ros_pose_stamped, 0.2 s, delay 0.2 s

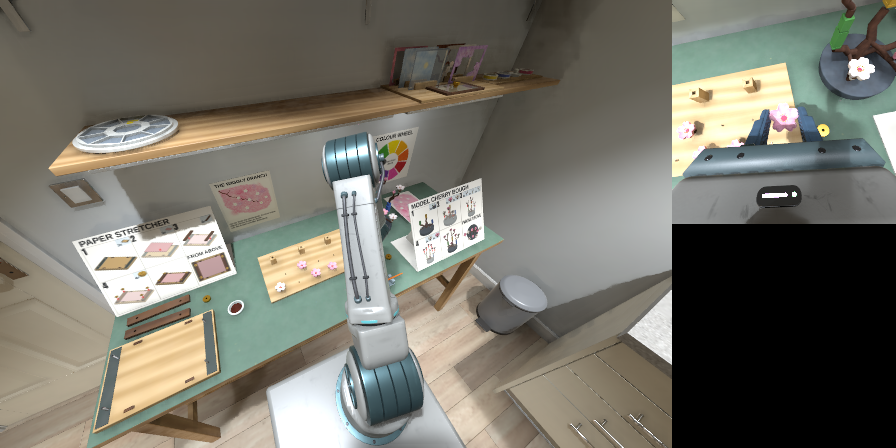R 557 -214 128, 66 -4 -75, -7 -100 -1, 39. Camera -1 117 812, 66 -29 -69, -41 -91 0
pose: {position: {x: 0.5566, y: -0.2141, z: 0.1275}, orientation: {x: 0.936, y: -0.033, z: 0.351, w: 0.007}}
gripper: {position: 0.0387}

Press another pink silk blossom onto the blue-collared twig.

pose: {position: {x: 0.6029, y: -0.2876, z: 0.1899}, orientation: {x: 0.929, y: -0.120, z: 0.347, w: 0.040}}
gripper: {position: 0.0001}
